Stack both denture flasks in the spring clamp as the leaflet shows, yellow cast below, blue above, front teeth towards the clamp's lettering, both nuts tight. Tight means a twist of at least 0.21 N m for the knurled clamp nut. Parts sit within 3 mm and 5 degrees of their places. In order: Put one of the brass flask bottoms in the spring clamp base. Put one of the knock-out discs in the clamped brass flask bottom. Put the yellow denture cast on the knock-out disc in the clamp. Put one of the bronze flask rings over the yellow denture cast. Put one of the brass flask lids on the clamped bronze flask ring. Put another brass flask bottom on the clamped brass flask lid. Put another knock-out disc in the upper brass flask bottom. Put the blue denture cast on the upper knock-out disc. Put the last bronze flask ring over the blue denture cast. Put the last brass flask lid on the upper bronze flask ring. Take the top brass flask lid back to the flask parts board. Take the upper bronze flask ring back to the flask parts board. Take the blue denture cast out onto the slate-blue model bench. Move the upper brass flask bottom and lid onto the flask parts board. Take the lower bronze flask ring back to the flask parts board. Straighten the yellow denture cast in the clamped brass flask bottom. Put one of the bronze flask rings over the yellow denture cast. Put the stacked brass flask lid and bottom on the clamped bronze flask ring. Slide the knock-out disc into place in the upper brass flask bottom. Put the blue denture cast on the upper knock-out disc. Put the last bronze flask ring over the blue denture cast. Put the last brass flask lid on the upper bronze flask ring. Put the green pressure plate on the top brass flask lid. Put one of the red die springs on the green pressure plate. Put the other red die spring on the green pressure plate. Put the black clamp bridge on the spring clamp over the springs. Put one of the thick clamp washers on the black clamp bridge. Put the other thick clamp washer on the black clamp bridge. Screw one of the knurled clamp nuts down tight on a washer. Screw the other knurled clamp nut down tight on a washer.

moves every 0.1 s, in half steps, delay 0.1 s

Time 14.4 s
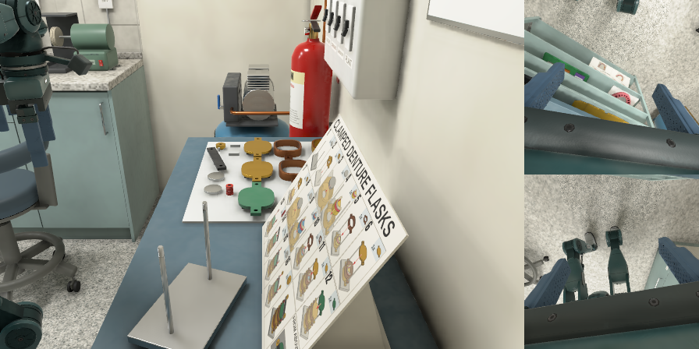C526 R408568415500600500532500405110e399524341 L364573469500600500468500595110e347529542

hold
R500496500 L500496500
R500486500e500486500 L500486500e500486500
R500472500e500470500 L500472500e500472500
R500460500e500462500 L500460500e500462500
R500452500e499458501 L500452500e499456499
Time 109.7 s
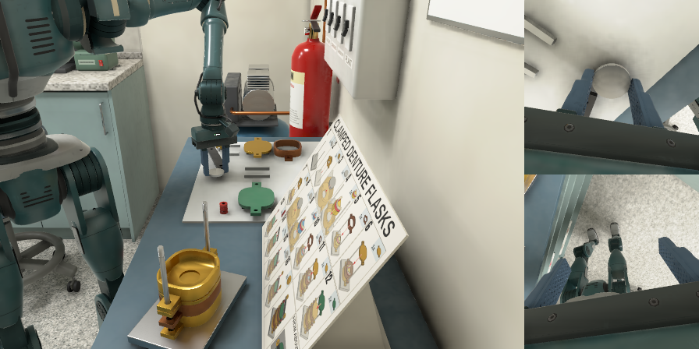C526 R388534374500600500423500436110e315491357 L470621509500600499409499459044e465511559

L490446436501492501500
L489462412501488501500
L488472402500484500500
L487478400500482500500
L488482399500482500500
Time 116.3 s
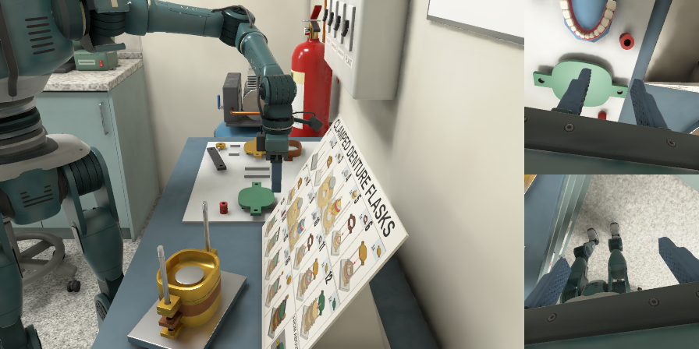C526 R388534374500600500423500436110e315491357 L511611466500600500495500400050e485530531

L571508532500496500500
L548504516500496500500
L527502505
L511500500
hold
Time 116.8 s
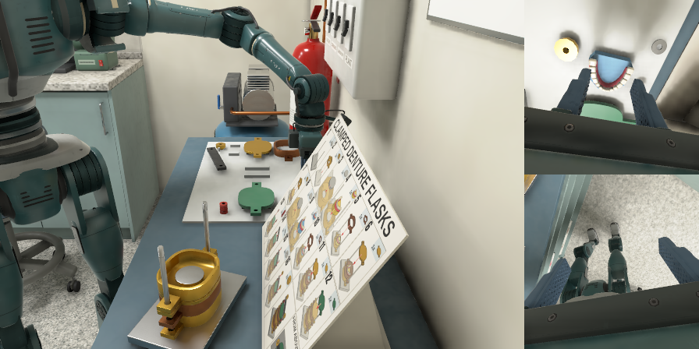C526 R388534374500600500423500436110e315491357 L527613474499600500499500400050e485531530

hold
L499506501500500497523
L499514501
L499520501
L499522501
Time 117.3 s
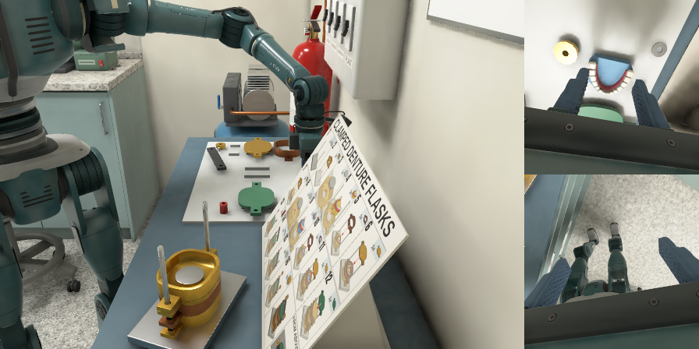C526 R388534374500600500423500436110e315491357 L527614474501600500499500400059e485531530

L500528500e502500493
L500532500
L501526499
L500520500
L500510500
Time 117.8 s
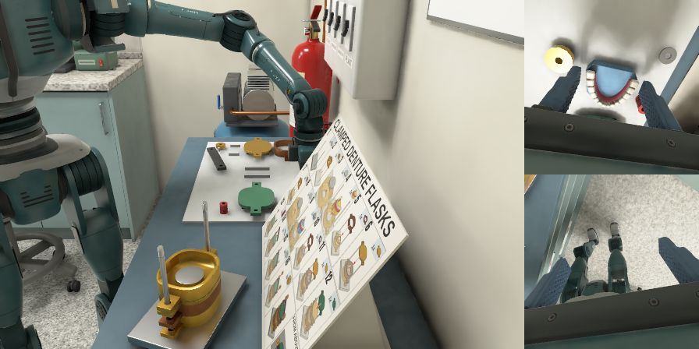C526 R388534374500600500423500436110e315491357 L527622474501600500499500400073e486533527

hold
L500500500
hold
L500500500500502500460
L500500500501502499460
L500500500501500499460
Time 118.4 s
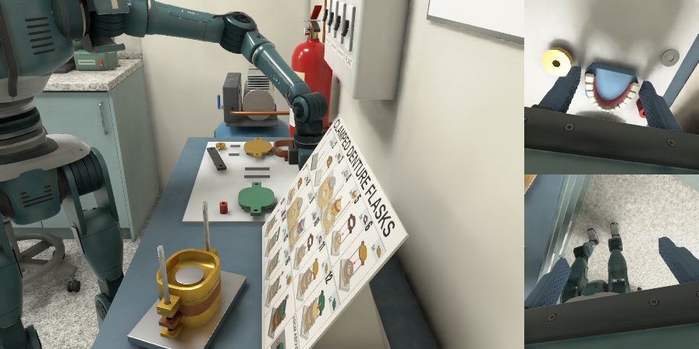C526 R388534374500600500423500436110e315491357 L527623474501600500499500400072e486533527

L500500500500500500460
L500498500500500500490
L496490501500500500490
L489476500500500500490
L471462492500502500500
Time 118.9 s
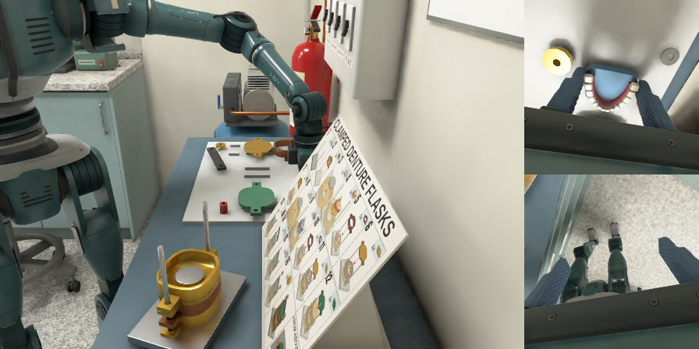C526 R388534374500600500423500436110e315491357 L527622474501600500498500400063e486533527

L447452481500506500500
L432450465500510500500
L427452451500510500500
L427458442500510503500
L429464435500512503500
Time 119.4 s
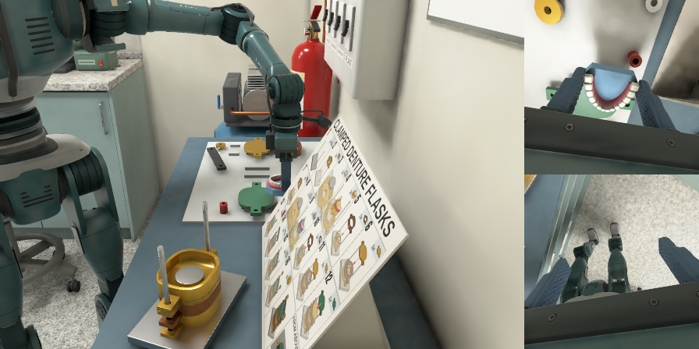C526 R388534374500600500423500436110e315491357 L513610467502600500492500400063e485529532

L430470431501514501500
L433472425501514501500
L436476423500514500500
L438478421499514501500e514510433
L439480420499512501500e511508424
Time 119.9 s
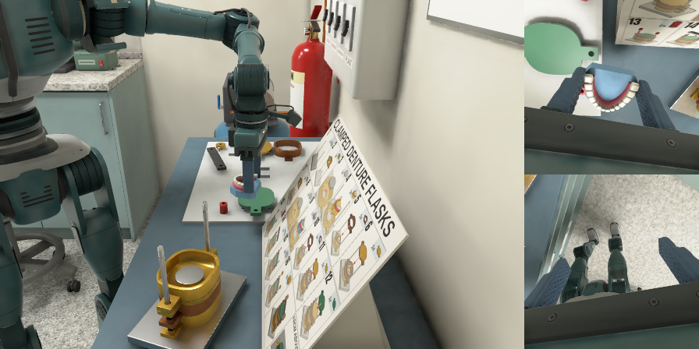C526 R388534374500600500423500436110e315491357 L494602446501600500480500402063e488532520

L441482419501512501500
L442484414501512501500
L447486413499510501500
L448488412499510501500
L450488410500508500500
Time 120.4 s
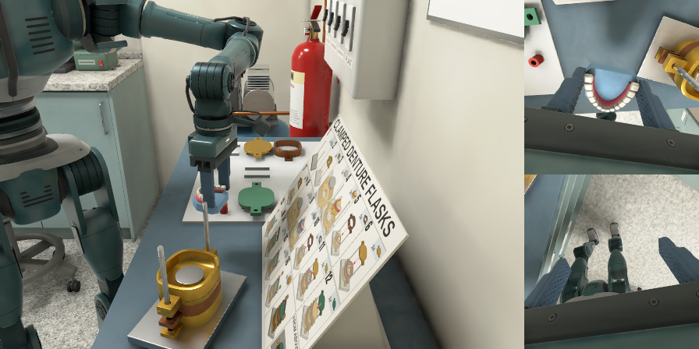C526 R388534374500600500423500436110e315491357 L478597423500600500469500405063e489535496

L455490408
L460494406
L470500403
L487504403
L518512423497500500500
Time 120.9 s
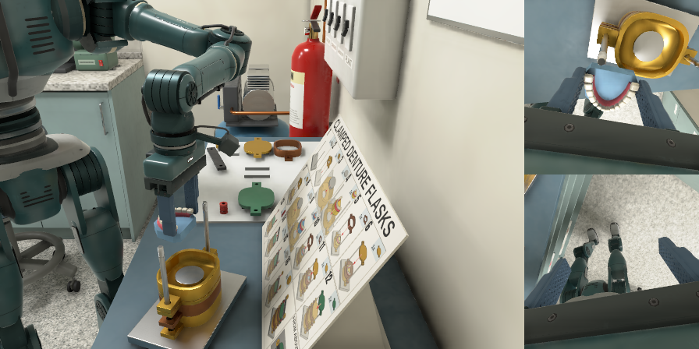C526 R388534374500600500423500436110e315491357 L466595396500600501466501406063e482537469

L544520448
L546518471
L533510486
L520504495
hold
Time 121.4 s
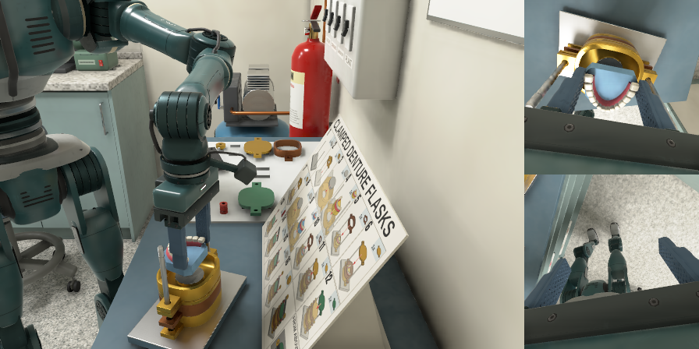C526 R388534374500600500423500436110e315491357 L474599383500600500466500406063e475537458

hold
hold
L500500500500504500500
L499504501501506499500
L499518501
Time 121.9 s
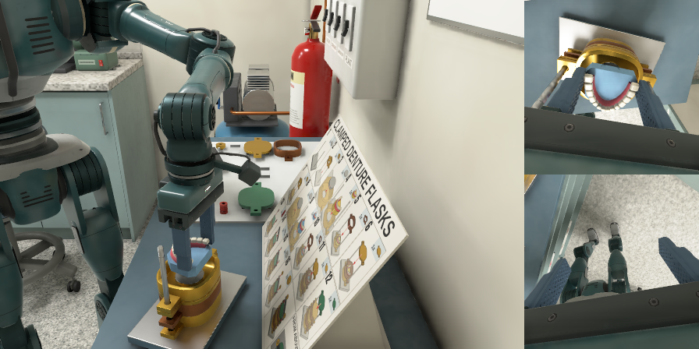C526 R388534374500600500423500436110e315491357 L475600383500600500464500407063e475537458

L500532500
L500528500
L500516500
L501506501
L501504501
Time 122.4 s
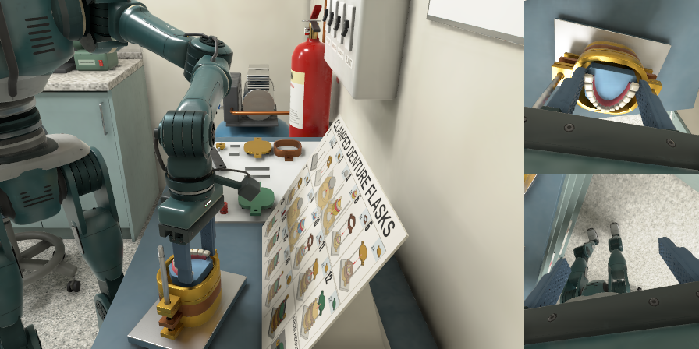C526 R388534374500600500423500436110e315491357 L475605383501600500463501407063e474539457

hold
hold
L500500500500500500510
L500500500500500500506
hold
hold
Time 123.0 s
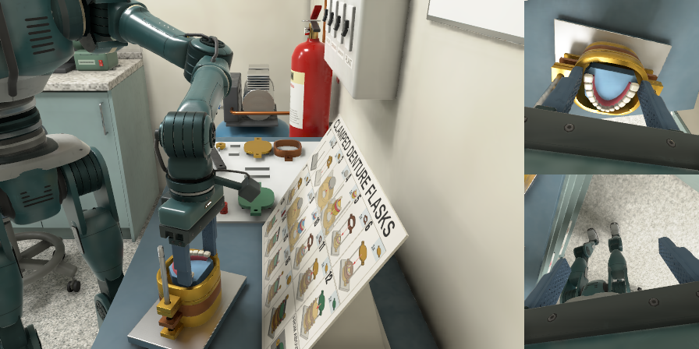C526 R388534374500600500423500436110e315491357 L475606383501600500463501407072e474540457

L500498500
L500488500
L503474503
L518460513499498499500
L536452530499496496500
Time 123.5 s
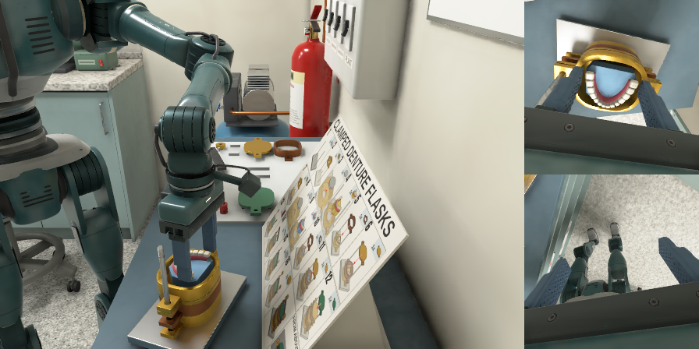C526 R388534374500600500423500436110e315491357 L476603384501600500463501407069e475538458

L545460557499496496500
L545474581497494494500
L542488595497492491500
L536496598497492491500
L532502599497490491500
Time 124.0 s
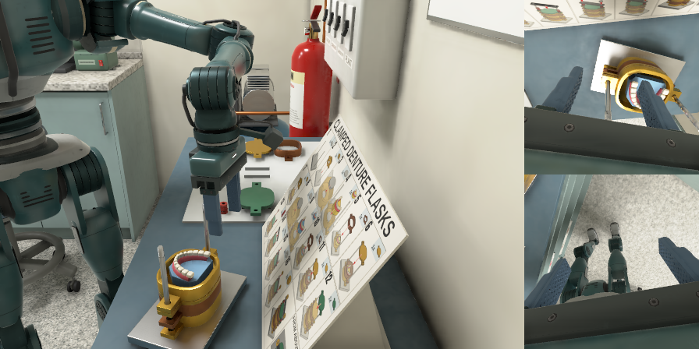C526 R388534374500600500423500436110e315491357 L486594401507600498468500405069e486534477

L530506600499490490500e520486601
L529510602498490489500
L526510599498490489500
L525512600498490489500
L525514600498490489500
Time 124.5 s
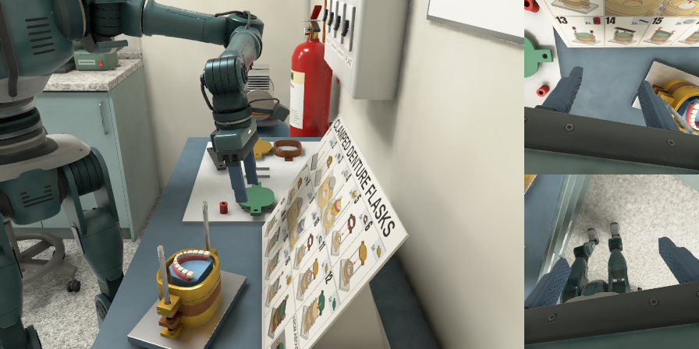C526 R388534374500600500423500436110e315491357 L494595429517598496477500403069e490531505

L523514601499490490500
L523514601499490490500
L522516600499490487500
L522516600499488487500
L522516600499490490500
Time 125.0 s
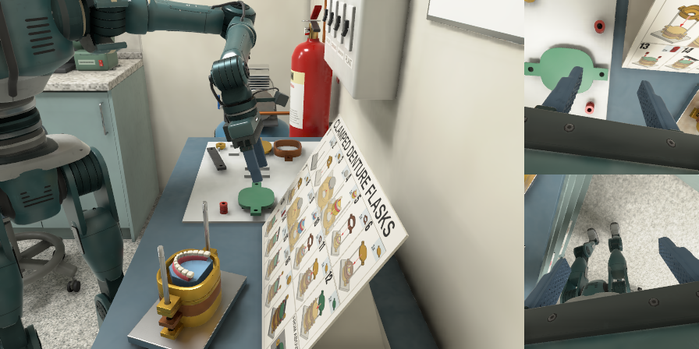C526 R388534374500600500423500436110e315491357 L501599457529596496486500401069e485527532

L520518601499490490500
L520518601499490490500
L519516600500492492500
L519518600500492492500
L519518600500494492500
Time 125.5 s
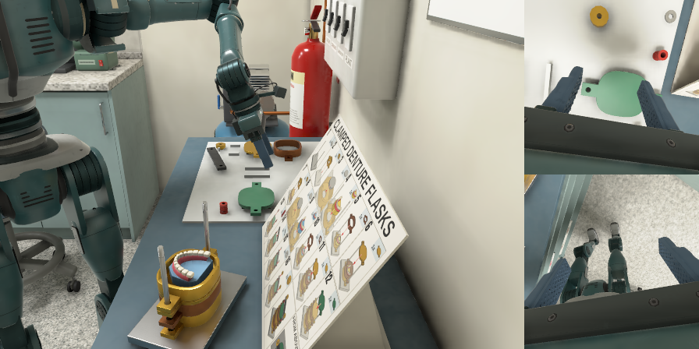C526 R388534374500600500423500436110e315491357 L506604486538593498496500400069e473517552

L517518601500496494500e452466545
L517518601500496497500
L519518600
L516520600
L516518600
